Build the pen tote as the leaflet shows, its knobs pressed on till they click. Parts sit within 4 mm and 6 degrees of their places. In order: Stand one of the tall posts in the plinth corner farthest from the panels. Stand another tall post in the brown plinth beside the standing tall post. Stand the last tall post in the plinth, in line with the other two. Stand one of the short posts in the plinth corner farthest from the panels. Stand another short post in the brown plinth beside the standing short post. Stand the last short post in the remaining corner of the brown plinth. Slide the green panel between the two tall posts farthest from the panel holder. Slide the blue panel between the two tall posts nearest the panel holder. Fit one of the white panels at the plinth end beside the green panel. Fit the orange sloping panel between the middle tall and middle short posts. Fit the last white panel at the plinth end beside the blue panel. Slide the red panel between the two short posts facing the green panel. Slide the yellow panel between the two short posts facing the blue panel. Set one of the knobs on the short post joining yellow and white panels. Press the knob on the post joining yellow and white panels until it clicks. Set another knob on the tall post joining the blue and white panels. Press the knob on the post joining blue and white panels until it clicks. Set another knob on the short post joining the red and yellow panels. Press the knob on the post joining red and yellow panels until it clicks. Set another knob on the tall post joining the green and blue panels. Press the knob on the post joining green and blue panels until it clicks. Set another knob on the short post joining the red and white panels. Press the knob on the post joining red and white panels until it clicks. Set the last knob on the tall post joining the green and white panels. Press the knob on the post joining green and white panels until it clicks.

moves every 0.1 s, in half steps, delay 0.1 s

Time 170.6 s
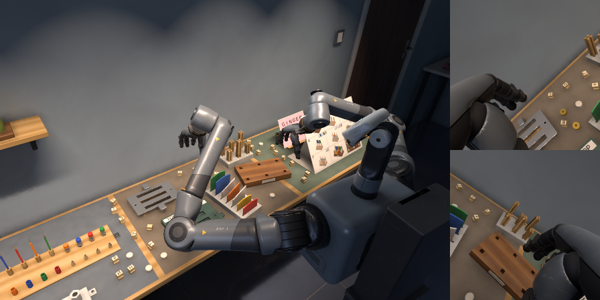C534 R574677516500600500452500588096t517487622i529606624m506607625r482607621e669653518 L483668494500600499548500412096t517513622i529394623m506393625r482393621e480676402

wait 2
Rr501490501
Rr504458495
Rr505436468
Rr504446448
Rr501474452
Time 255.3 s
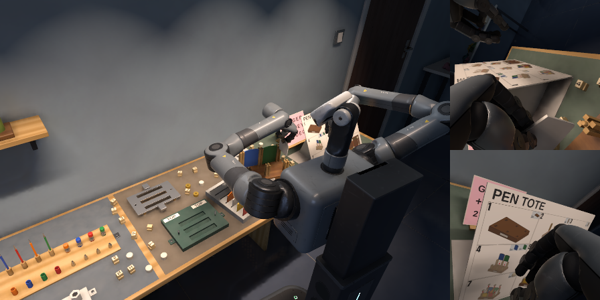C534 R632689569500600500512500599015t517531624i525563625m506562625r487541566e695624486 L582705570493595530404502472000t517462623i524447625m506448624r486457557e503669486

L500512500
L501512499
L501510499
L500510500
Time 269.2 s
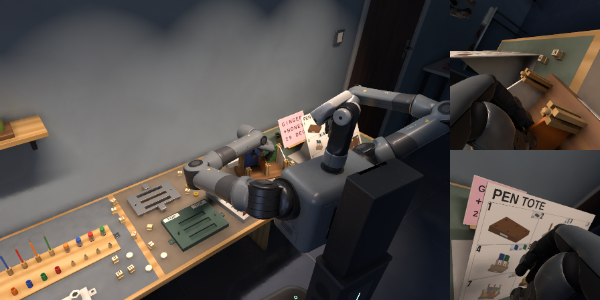C534 R632689569500600500512500599015t517531624i525563625m506562625r487541566e695623486 L559726562498596528404506473000t517463623i524448625m506448623r486458557e486677471

hold
Lt502489497i499508497m500505498
L499498499t501500500i500501500m500501500
Lt500501500i500499500m500499500
L500496500t500501500i500498500m500498500
L500492500t500501499i500498499m500497499
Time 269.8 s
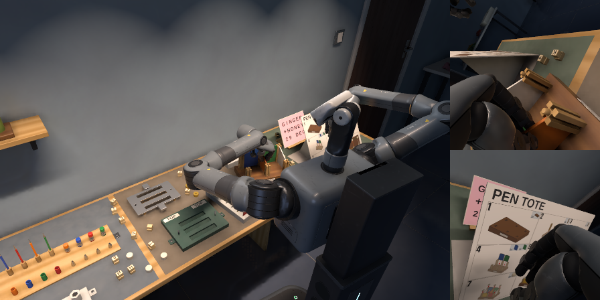C534 R632689569500600500512500599015t517531624i525563625m506562625r487541566e695623486 L558726561498596528404506473001t517465623i524447625m506447624r486458557e485677470

L500488500t500502500i500497500m500497500
L500486500t500509500i501489500m500490500r500501504
L500482500t500510500i501487500m500488501r500501505
L497470494t500507501r500501505
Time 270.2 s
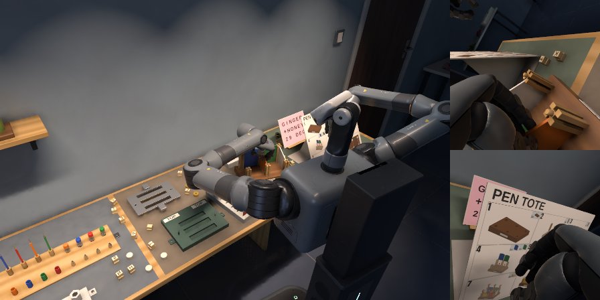C534 R632689569500600500512500599015t517531624i525563625m506562625r487541566e695623486 L559724561498596528404506473008t517467623i524443625m506443624r487458557e485676471

L493460487500502500500r500501505
L482464470500512500500r500501505
L470476453500522500500t500499500m500499500
L463490443501530501500
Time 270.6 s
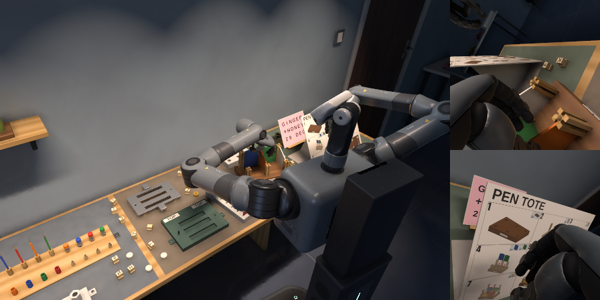C534 R632689569500600500512500599015t517531624i525563625m506562625r487541566e695623486 L557716558499596529403507476026t517475624i525432625m506433624r487459564e483673468

L463498440500534503500r500500501
L465504442500536503500
L466506443500538503500
L465506445499538501500
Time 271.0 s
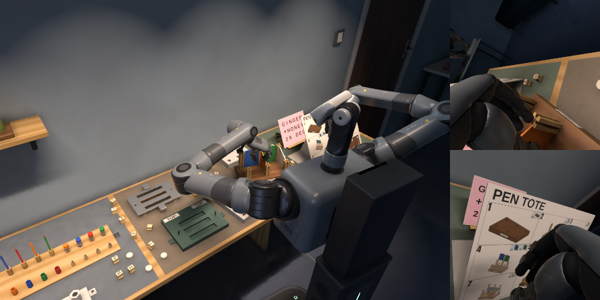C534 R632689569500600500512500599015t517531624i525563625m506562625r487541566e695623486 L549715546505595529400505500025t517474624i525432625m506432624r487460566e476674460

L465504445499536501500e483496472
L465504445500536503500e485494473
L466506443500538503500e486498472
L468508445500538500500e487500473
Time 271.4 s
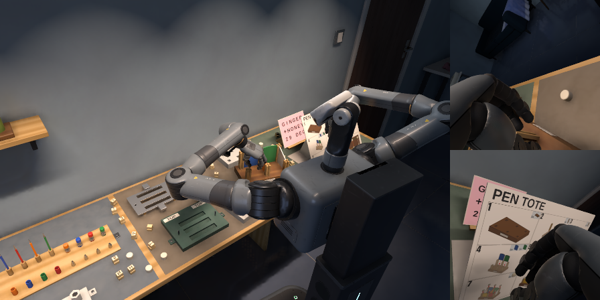C534 R632689569500600500512500599015t517531624i525563625m506562625r487541566e695623486 L542716534511595528404503526025t517474624i525432625m506432624r487460567e473673453

L466506446500538500500
L466508446500538503500
L466506449501536501500
L466508446501536501500
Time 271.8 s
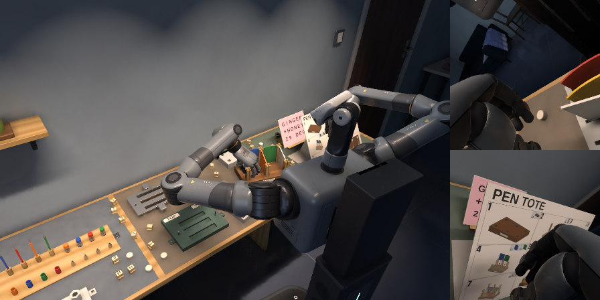C534 R632689569500600500512500599015t517531624i525563625m506562625r487541566e695623486 L536717523518595525414502552025t517474624i525432625m506432624r487460567e470673447

L466512446500536503500
L466516449500532503500
L470522450500524500500
L477526463500514500500
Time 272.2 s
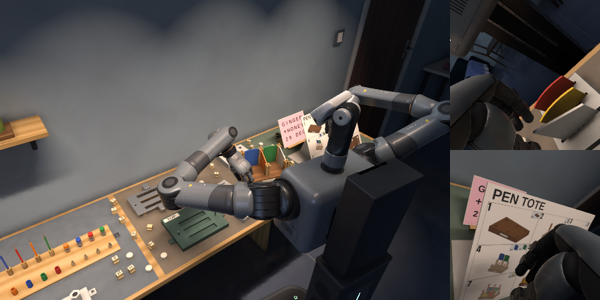C534 R632689569500600500512500599015t517531624i525563625m506562625r487541566e695623486 L529720511523595521430500572025t517474624i525432625m506432624r487460567e468673441

L486528477e496500482
L494518489
hold
hold
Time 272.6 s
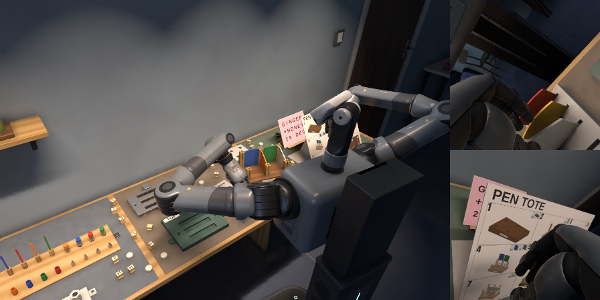C534 R632689569500600500512500599015t517531624i525563625m506562625r487541566e695623486 L525724505524595520435500576025t517474624i525432625m506432624r487460567e467673437

hold
L501508501t500496500i500503500m500503500
L503518500t500494500i500505500m500505500
L504528499
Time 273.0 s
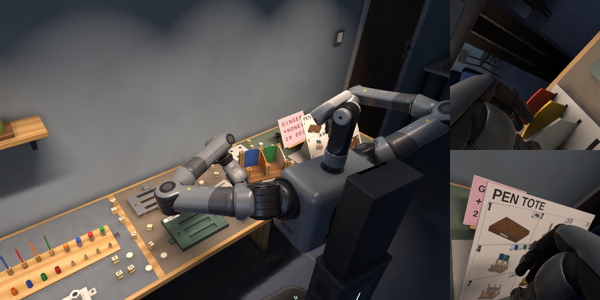C534 R632689569500600500512500599015t517531624i525563625m506562625r487541566e695623486 L526726505524595520435501576022t517472624i525433625m506434624r487460567e467674437

L503532500t500495500i500505500m500505500
L503528500t500495500i500505500m500505500
L501520499t500495500i500505500m500505500
L500510500t500495500i499505500m500505500
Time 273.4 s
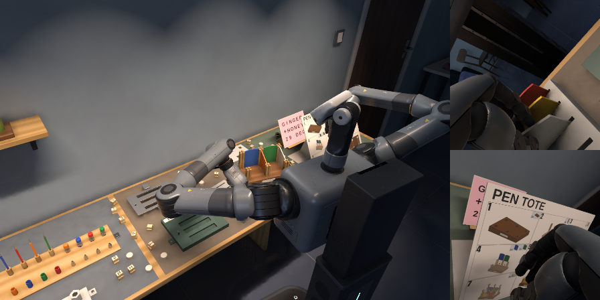C534 R632689569500600500512500599015t517531624i525563625m506562625r487541566e695623486 L526732505524595520435501576010t517466624i525439625m506440625r487460567e468676437

L500504500t500495500i499505500m500505500
Lt500495500i499505500m500505500
Li499506500m500505500
Lt501493498i500503499m500502499
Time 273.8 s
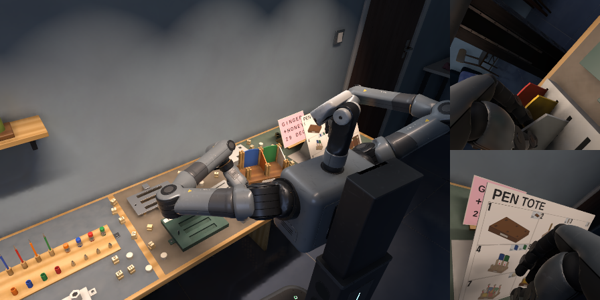C534 R632689569500600500512500599015t517531624i525563625m506562625r487541566e695623486 L526733505524595520435501576001t517462624i524444625m506445625r487460567e468677437

Lt502483493i499507496m500506496r500500498
Lt503474488i499511494m500510493r500500497
Lt503474488i499513494m500511493
Li499514495m500512494r500500497
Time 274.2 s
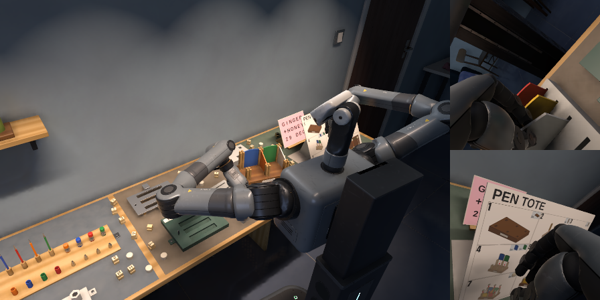C534 R632689569500600500512500599015t517531624i525563625m506562625r487541566e695623486 L526733505524595520435501576000t517460623i524445625m506445624r487460564e468677437

Li499514494r500500497
L500496500
L500484500r500500497
L500470500
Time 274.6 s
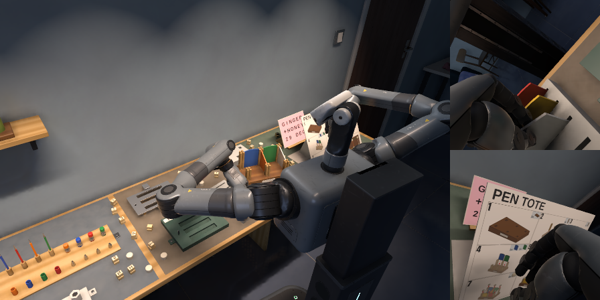C534 R632689569500600500512500599015t517531624i525563625m506562625r487541566e695623486 L526732505524595520435501576000t516460623i524445625m506445624r487460561e468677437

L501460499
L501452501499498501500r500499497
L503446514499496501500e499474516
L504442530500494500500
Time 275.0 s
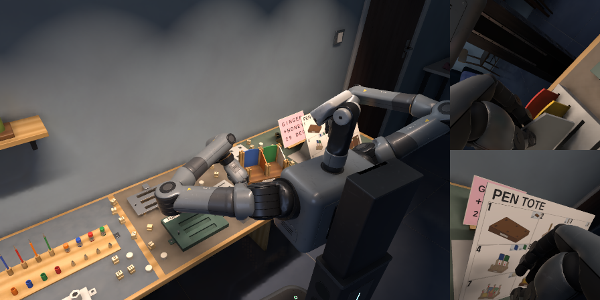C534 R632689569500600500512500599015t517531624i525563625m506562625r487541566e695623486 L526723506523595520434500575000t516460623i524445625m506445624r487459558e467674437

L507448538500482500500
L511456542500468500500t504476489r500498499
L510464544500462500500
L508464545501460499500
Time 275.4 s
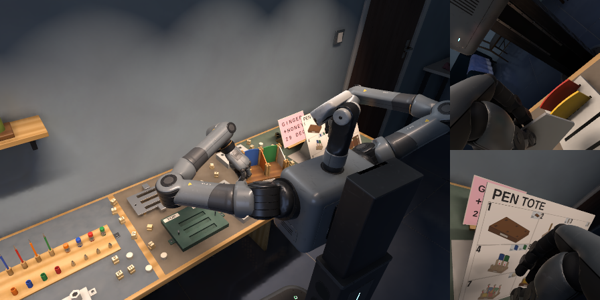C534 R632689569500600500512500599015t517531624i525563625m506562625r487541566e695623486 L528713514519595523423500563000t517460623i524445625m506445624r486458557e467670441

L510466547501460499500
L511468548500462500500
L511468548501462501500e501478513
L511468548501462501500
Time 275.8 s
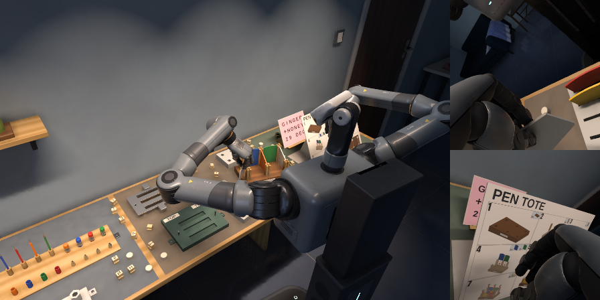C534 R632689569500600500512500599015t517531624i525563625m506562625r487541566e695623486 L530705525512595528408500538000t517460623i524445625m506445624r486457556e468668444

L511468548501462499500
L511470548501462499500
L511472551500462500500
L511472551501462501500
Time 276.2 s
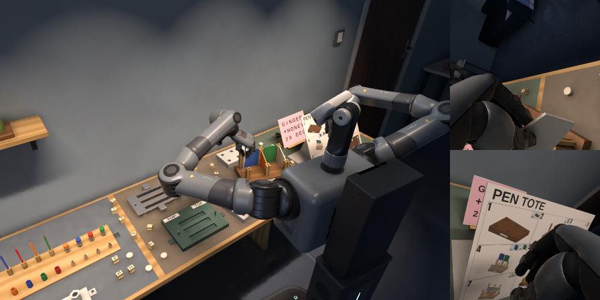C534 R632689569500600500512500599015t517531624i525563625m506562625r487541566e695623486 L532699535503595530401500511000t517460623i524445625m506445624r486457556e469664448

L513470552503462500500
L511474554503462500500
L511484557500464500500
L513496555500470500500
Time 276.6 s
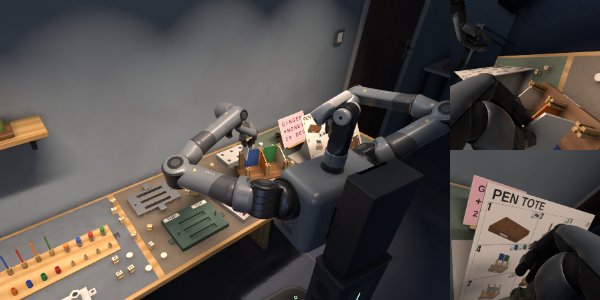C534 R632689569500600500512500599015t517531624i525563625m506562625r487541566e695623486 L534693547494595530402499483000t517460623i524445625m506445624r486457556e471661453

L508516537503482500500
L503530514e501506501
Re503502500 L499524501
L499510499500500500500
